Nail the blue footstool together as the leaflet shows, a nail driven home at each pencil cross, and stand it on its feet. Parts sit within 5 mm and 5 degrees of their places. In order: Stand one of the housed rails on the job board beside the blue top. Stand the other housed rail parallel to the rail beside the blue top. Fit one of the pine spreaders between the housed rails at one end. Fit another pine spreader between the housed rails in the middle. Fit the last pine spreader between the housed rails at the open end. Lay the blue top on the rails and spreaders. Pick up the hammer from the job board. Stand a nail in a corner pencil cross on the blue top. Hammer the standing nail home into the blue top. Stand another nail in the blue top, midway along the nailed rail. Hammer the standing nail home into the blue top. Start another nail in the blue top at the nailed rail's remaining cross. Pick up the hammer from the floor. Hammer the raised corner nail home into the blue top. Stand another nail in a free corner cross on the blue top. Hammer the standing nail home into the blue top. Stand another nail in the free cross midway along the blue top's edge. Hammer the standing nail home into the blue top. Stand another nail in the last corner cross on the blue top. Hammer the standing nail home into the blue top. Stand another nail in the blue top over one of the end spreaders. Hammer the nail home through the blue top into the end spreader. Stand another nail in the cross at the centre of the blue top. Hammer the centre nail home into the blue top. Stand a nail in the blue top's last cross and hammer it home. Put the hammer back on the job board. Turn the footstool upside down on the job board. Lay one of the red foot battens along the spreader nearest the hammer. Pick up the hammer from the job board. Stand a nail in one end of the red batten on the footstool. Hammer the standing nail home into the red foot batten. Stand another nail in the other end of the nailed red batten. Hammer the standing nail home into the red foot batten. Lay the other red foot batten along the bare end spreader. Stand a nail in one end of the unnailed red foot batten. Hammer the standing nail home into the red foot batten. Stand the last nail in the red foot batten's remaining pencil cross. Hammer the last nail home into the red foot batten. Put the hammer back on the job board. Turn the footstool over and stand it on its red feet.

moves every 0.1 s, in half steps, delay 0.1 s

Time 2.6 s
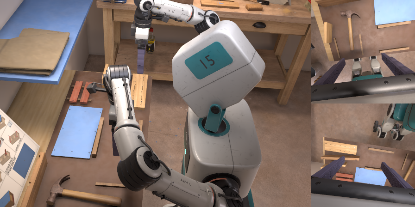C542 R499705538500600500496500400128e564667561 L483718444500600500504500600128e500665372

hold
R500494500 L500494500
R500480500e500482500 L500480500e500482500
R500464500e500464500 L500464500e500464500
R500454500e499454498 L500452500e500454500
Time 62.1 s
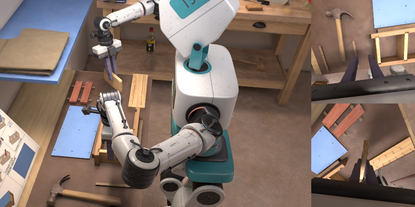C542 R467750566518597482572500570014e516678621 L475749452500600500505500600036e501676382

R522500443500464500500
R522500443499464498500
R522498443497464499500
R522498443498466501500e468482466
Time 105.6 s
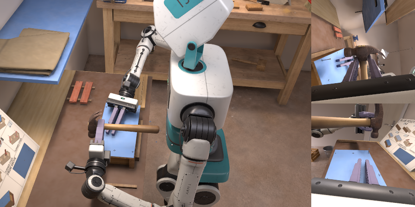C542 R469761489471533410405500530014e510720619 L463735474498499600500400499030e534761393

hold
L500498500
L498490494502500508500
L495438466511494547500
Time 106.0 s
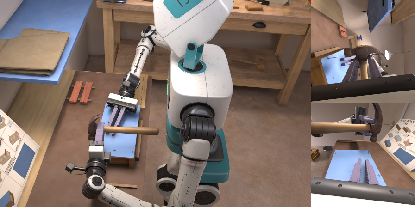C542 R469761489471533410405500530014e510720619 L463735474498500600502400500030e534761393

L493386437518488591500
L495384437520484609500
L497408451521484613500
L498426461521486613500
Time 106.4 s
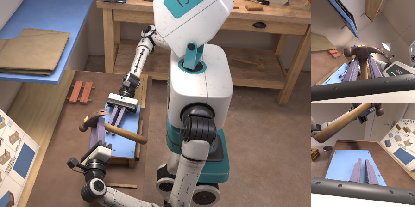C542 R469761489471533410405500530014e510720619 L462713461494483598571430492030e530764400

L500436466521486605500
L500460479512490565500
L498486494505496522511
hold
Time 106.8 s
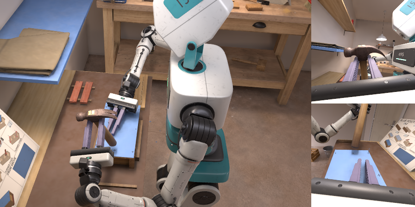C542 R469761489471533410405500530014e510720619 L463704456499473596596474494030e523766408

hold
hold
hold
hold
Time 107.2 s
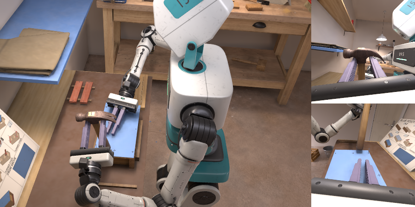C542 R469761489471533410405500530014e510720619 L462705456499472596596473494041e523766408

L500498500500500500460
L500498500501500502460
L500498500501500502460
L500498500502500499500
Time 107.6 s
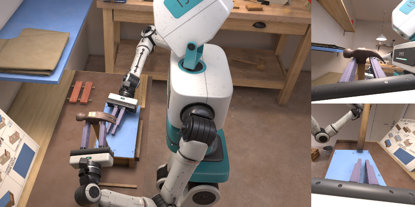C542 R469761489471533410405500530014e510720619 L462704456499473596596474494033e523766408

L498498501501500497490
L498498501502500499490
L499502504499502492490
L499524517491508452500
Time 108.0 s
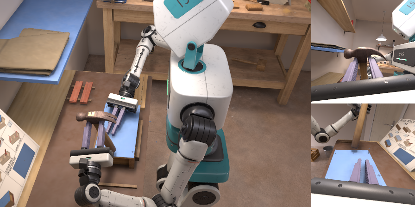C542 R469761489471533410405500530014e510720619 L462705457499473596596471493033e523766408

L499550530484512411500
L499568538483514392500e550482438
L501578544481516388500e538474440
L504604560481516387500
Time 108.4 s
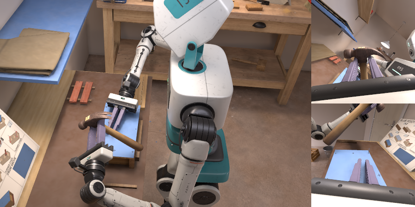C542 R469761489471533410405500530014e510720619 L462719465494489599549413493033e532762396

L505618570481514395500
L504582547488508437500
L502528514495502478500
hold
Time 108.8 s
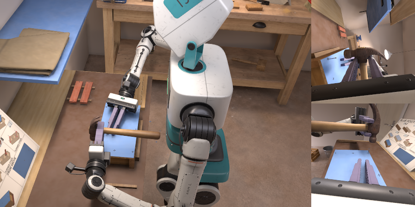C542 R469761489471533410405500530014e510720619 L463736474498500600500400500033e534760392

hold
L498498501
hold
L497460497513502507500
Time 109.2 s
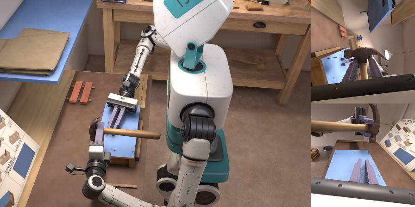C542 R469761489471533410405500530014e510720619 L463736474498500600500400500033e534760392

L490394488533504517500
L489386487535502518500
L496440493
L494564508488500483500
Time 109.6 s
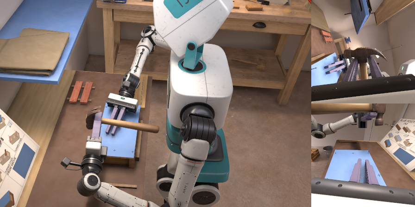C542 R469761489471533410405500530014e510720619 L462718472500482598510402482033e529762397

L488718527453500446500
L493664517466500458500
L505410488520500523500
L505394484519500527500
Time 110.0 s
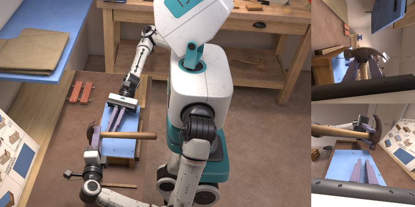C542 R469760489471533410405500530014e510720619 L461735474499493600496400493032e532762395

L499590509476500476500
L496630514475500468500
L503408489524500524500
L505394488521500527500
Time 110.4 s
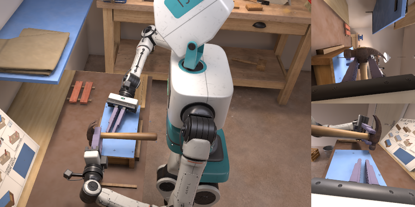C542 R469761489471533410405500530014e510720619 L461735474499493600496400493032e533762395

L497592511476500476500
L496632514475500466500
L505410488524500522500
L504394486521500527500
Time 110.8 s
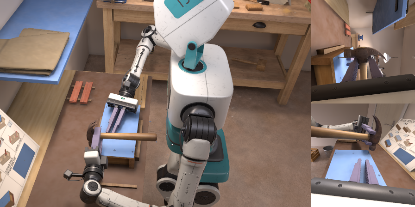C542 R469761489471533410405500530014e510720619 L461736474498494600495400494032e533762395

L497590509476502476500
L496632514475500468500
L505408488524500524490
L511346482530500543490
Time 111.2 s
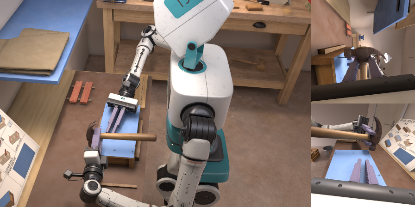C542 R469760489471533410405500530014e510720619 L461736474498494600495400494031e533762395

L516464497497500518490
L511574509477498493500
L504554505487500492500
L500512500
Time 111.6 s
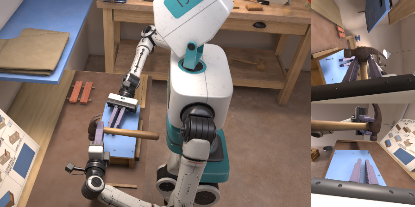C542 R469761489471533410405500530014e510720619 L463736474498499600500400499031e534761393

L500498500
hold
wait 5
L498496501
hold
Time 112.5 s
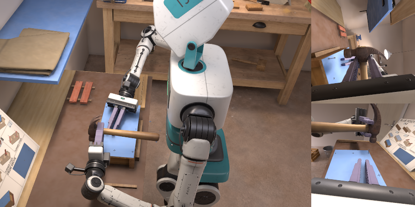C542 R469761489471533410405500530014e510720619 L463736474499499600500400499031e534761393

hold
hold
L498430501504496547500
L498366501509492596500
L500364500511490614500
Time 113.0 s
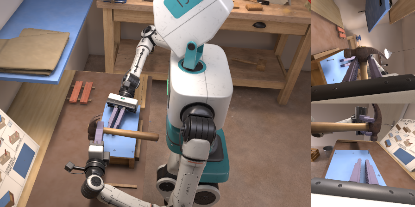C542 R469761489471533410405500530014e510720619 L463726474497496600525403497031e529761395

L500398500512490612500
L500418500512490612500
L500430500512490603500
L500458500507494563500
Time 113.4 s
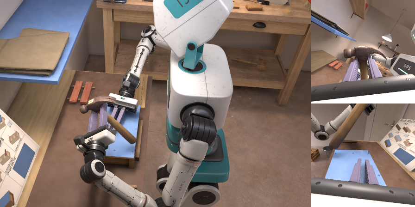C542 R469761489471533410405500530014e510720619 L463704474498486599590456496031e520764406

L500484500503498522510
hold
hold
L498500501
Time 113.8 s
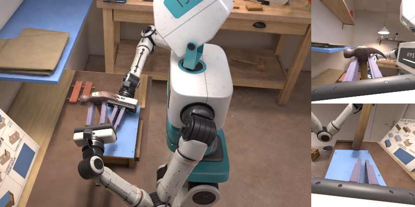C542 R469761489471533410405500530014e510720619 L463701474499484599596473497031e518764407

hold
hold
hold
hold
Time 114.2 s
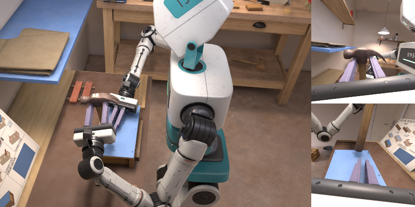C542 R469761489471533410405500530014e510720619 L463701474499484599596473497041e518764407

L500498500500500500460
L500498500500500500460
L500498500502500499460
L500498500502500499461
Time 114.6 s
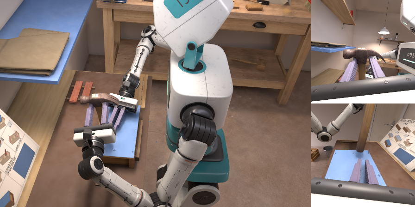C542 R469761489471533410405500530014e510720619 L463701474498483599596473497032e519764407

hold
hold
L498502501499502492500
L498528501496504453500
L498556501492508410500
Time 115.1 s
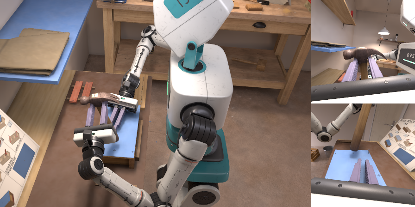C542 R469761489471533410405500530014e510720619 L463702474498484599594466496032e520763405

L500574500490510390500
L498588501490510388500
L498618501490510388500
L502634499490508396500
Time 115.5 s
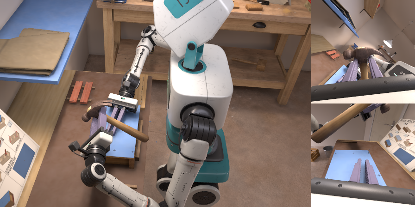C542 R469761489471533410405500530014e510720619 L463720474496494600539408496032e530761395

L502590499495504437500
L502530499498502480500
L501500502
hold
